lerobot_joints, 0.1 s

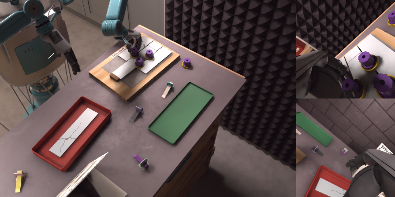R joints 129 18 -79 96 -99 98 -103, 509 -27 249, 0 0 -100, 100 0 0, 96, tips 15 -12 123, 21 106 124, 4 106 125. L joints 132 39 -124 104 95 -106 155, 489 313 66, -1 0 -100, 17 -99 0, 21, tips 16 -29 124, 24 -65 125, 6 -65 125. Torso joints 224. Base. Camera 1367 -391 1130, -46 41 -79, 69 72 -3
{"right_j1.pos": 128.6, "right_j2.pos": 17.6, "right_j3.pos": -79.4, "right_j4.pos": 95.8, "right_j5.pos": -98.7, "right_j6.pos": 98.3, "right_j7.pos": -103.2, "right_grip.pos": 100, "right_thumb_x.pos": 15.0, "right_thumb_y.pos": -12.0, "right_thumb_z.pos": 123.1, "right_index_x.pos": 21.2, "right_index_y.pos": 105.6, "right_index_z.pos": 124.3, "right_middle_x.pos": 4.0, "right_middle_y.pos": 106.3, "right_middle_z.pos": 125.3, "left_j1.pos": 132.3, "left_j2.pos": 38.8, "left_j3.pos": -123.9, "left_j4.pos": 103.7, "left_j5.pos": 95.2, "left_j6.pos": -106.4, "left_j7.pos": 154.5, "left_grip.pos": 22, "left_thumb_x.pos": 16.3, "left_thumb_y.pos": -29.2, "left_thumb_z.pos": 123.9, "left_index_x.pos": 23.8, "left_index_y.pos": -64.6, "left_index_z.pos": 124.7, "left_middle_x.pos": 5.8, "left_middle_y.pos": -65.1, "left_middle_z.pos": 124.8, "t1.pos": 224.4, "forward.pos": 0.0, "left.pos": 0.0, "turn_left.pos": 0.0}

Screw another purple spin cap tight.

{"right_j1.pos": 128.5, "right_j2.pos": 17.5, "right_j3.pos": -79.6, "right_j4.pos": 95.8, "right_j5.pos": -98.8, "right_j6.pos": 98.2, "right_j7.pos": -103.2, "right_grip.pos": 100, "right_thumb_x.pos": 15.0, "right_thumb_y.pos": -12.0, "right_thumb_z.pos": 123.1, "right_index_x.pos": 21.2, "right_index_y.pos": 105.6, "right_index_z.pos": 124.3, "right_middle_x.pos": 4.0, "right_middle_y.pos": 106.3, "right_middle_z.pos": 125.3, "left_j1.pos": 135.5, "left_j2.pos": 44.8, "left_j3.pos": -124.9, "left_j4.pos": 115.3, "left_j5.pos": 83.0, "left_j6.pos": -99.7, "left_j7.pos": 137.6, "left_grip.pos": 6, "left_thumb_x.pos": 16.3, "left_thumb_y.pos": -45.1, "left_thumb_z.pos": 118.9, "left_index_x.pos": 22.7, "left_index_y.pos": -57.7, "left_index_z.pos": 122.7, "left_middle_x.pos": 5.9, "left_middle_y.pos": -57.1, "left_middle_z.pos": 121.8, "t1.pos": 225.3, "forward.pos": 0.1, "left.pos": 0.0, "turn_left.pos": 0.0}
